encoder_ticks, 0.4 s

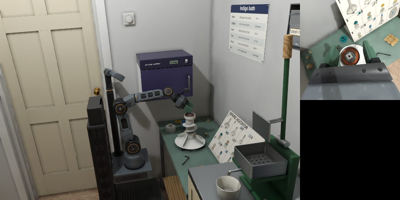R joints 1 -17 102 151 -46 35, 474 -72 287, 74 -36 -57, -43 -90 1, 65. Torso joints 176. Base. Camera 8 -1577 963, 12 93 -36, 99 -15 -6
2056,1855,3211,3762,1522,2452,65,176,0,0,2048

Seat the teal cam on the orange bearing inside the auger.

2116,1966,3051,3748,1374,2511,42,176,0,0,2048
